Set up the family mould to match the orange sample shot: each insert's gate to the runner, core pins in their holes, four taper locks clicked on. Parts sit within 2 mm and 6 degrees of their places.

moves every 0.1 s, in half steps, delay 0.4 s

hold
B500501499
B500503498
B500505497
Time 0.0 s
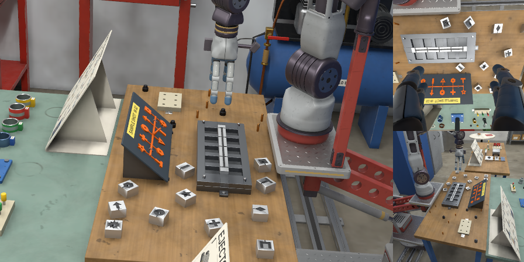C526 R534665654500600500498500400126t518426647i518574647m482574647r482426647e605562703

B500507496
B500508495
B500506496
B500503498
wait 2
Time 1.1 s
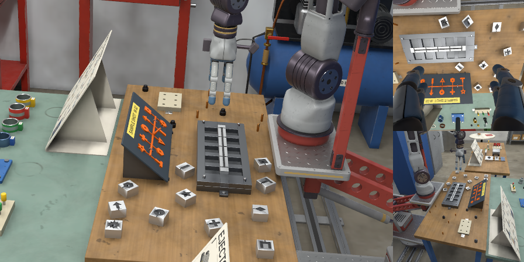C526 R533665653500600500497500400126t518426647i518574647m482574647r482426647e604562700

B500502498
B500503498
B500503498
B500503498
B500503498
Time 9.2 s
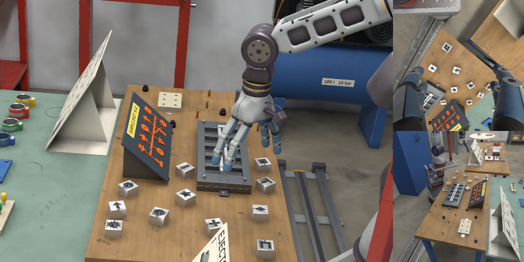C526 R546665566500600500421500439126t518426647i518574647m482574647r482426647e628562541

hold
hold
hold
R500504500t500503500i500497500m500497500r500503500
R496512503500502500500t500507500i500493500m500493500r500507500
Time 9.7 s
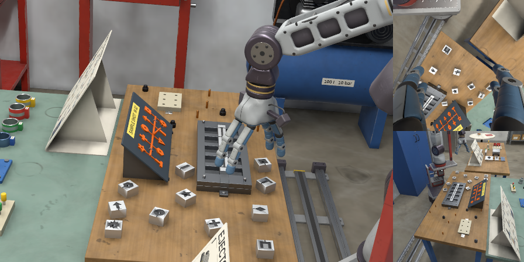C526 R547665564500600500420500440126t518426647i518574647m482574647r482426647e629562538

R484534513500510500500t500510500i500491500m500491500r500509500
R468556528500520500500t500510500i500490500m500490500r500510500
R443578548500534500500t500509500i500490500m500490500r500510500
R421592569500550500500t500506500i500490500m500490500r500510500
R403600584500562500500t500505500i500489500m500489500r500511500
R396600589500566502500t500505500i500489500m500489500r500511500
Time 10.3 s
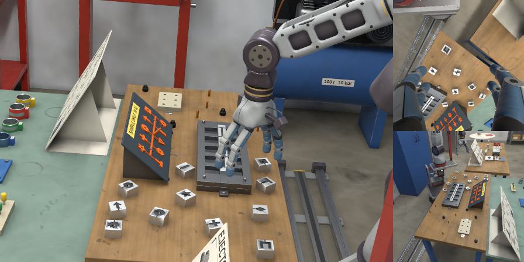C526 R546668565500600500418500442117t518433647i518567647m482567647r482433647e626562539

R394602590502568502500t500507500i500489500m500489500r500511500
R397600585502566502500t500508500i500496500m500496500r500504500
R411590572502556502500t500508500i500496500m500496500r500504500
R433574556500544502500t500498500i500499500m500499500r500501500
R457548534501528504500t500503500i500486499m500486499r500513499
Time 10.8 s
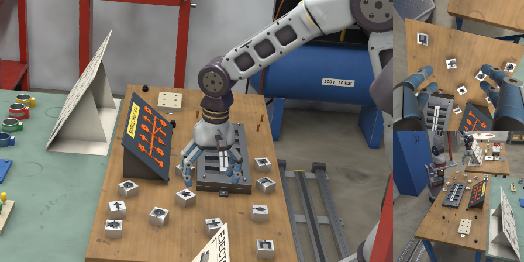C526 R524692583501600499401501485089t518445647i518550647m482550647r482450647e592570554

R479524518503514504500t500499500i500499500m500499500r500501500
R493508505502504502500t500504500
Rt500504500i500505500m500505500
hold
hold
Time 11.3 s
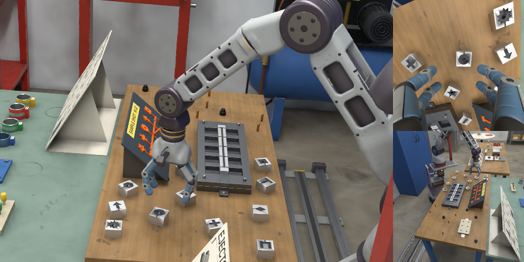C526 R504713600501600499405501530074t518451647i518542647m482542647r482458647e568588569

hold
R498504498t500501500i500498500m500498500r500501500
R493510495500502500500t500505500i500495500m500495500r500505500
R493518493t500508500r500508500
R493524493t500505500i500495500m500495500r500505500
R493528495t500505500i500495500m500495500r500505500
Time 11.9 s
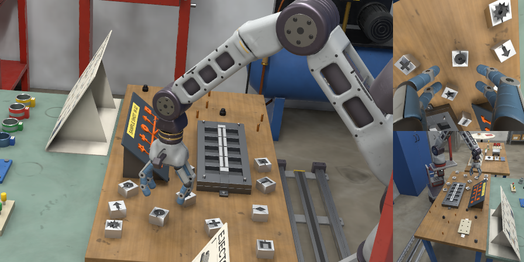C526 R503715601500600500405500532070t518457647i518543647m482543647r482457647e567589569

R493530495i500495500m500495500r500504500
R497530496t500508498i500490498m500490498r500511498
R500528500t500501500i500499500m500499500r500501500
R500520500i500501500m500501500r500499500
R500514500
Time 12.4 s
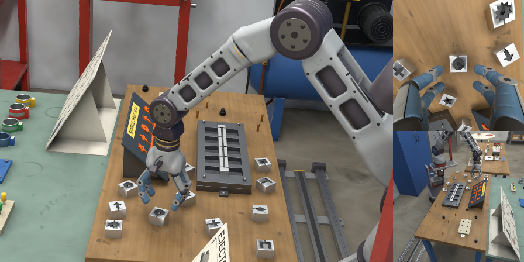C526 R501720599500600500405500533056t518464647i518537647m482537647r482464647e564592569

Rt500499500i500501500m500501500
hold
hold
Rt500504500i500497500m500497500r500504500
Rt500508500i500493500m500493500r500507500
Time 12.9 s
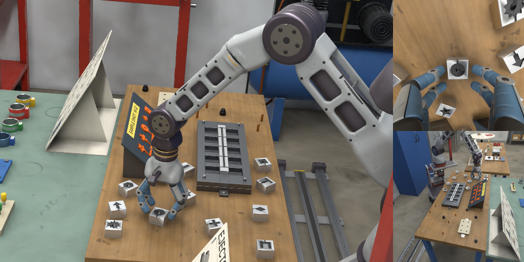C526 R501726599500600500406500533050t518467647i518533646m482533646r482467647e561595570

Rt500511500i500490500m500490500r500510500
Rt500511500i500489500m500489500r500511500
Rt500502499i500498499m500498499r500502499
Rt500508496i500488496m500492497r500509496
Rt500515494i500478492m500483493r500517493
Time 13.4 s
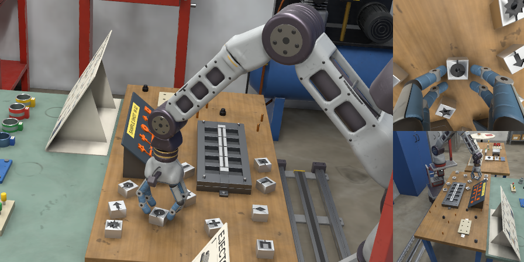C526 R501726599500600500406500533041t518472647i518529646m482529646r482472647e561595570

Rt500518493i500475491m500480492r500520492
Rt500520493i500473490m500484494r500516494
Rt500521493i500472490
Rm500494498r500506498
hold
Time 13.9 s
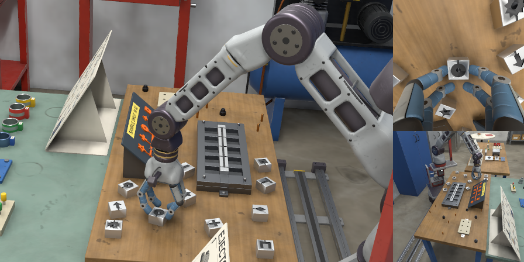C526 R501726599500600500405500533034t518475646i518526646m482512642r482489642e561595570

hold
R501494506500498500500
R505486515500492500500
R511468539500476500500
R519452564500460500500
R528446593498442500500
R536450612498428500500
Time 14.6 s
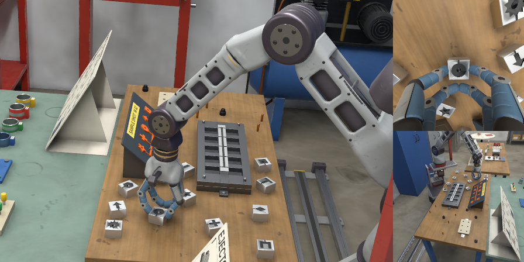C526 R501725600500600500405500531034t518476646i518526646m482506640r482494640e561595571

R539466621498422500500
R539484621498418500500
R539496621498418500500
R541498619498418500500
R543498618498418500500
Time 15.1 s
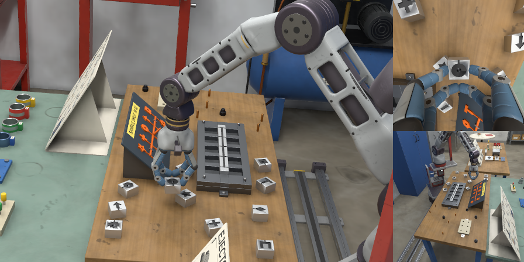C526 R508714622500600499401500483034t518476646i518526646m482506640r482494640e569592578

R543500616496418499500
R542500612496418499500
R543500606497422496500
R538498591497434496500
R530500570497450496500
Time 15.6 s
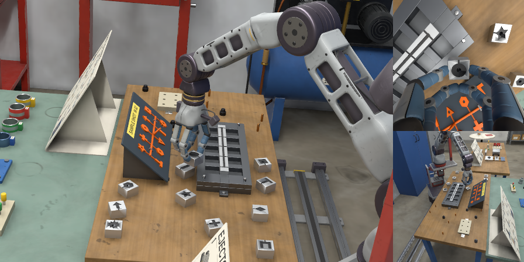C526 R519713654501600496440497420034t518476646i518526646m482506640r482494640e574600596

R517498542500468498500
R508498521502484500500
hold
R502498502
hold
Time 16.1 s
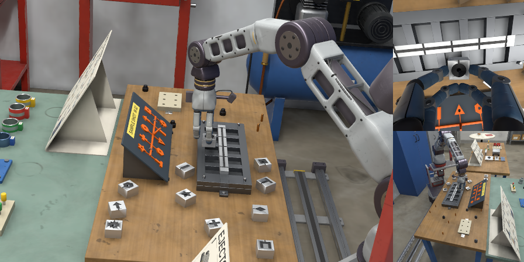C526 R529713678506600494494495400034t518476646i518526646m482506640r482494640e576613610

hold
hold
R500498498i500471488
R503502495
R505504495
R504508497498502498500
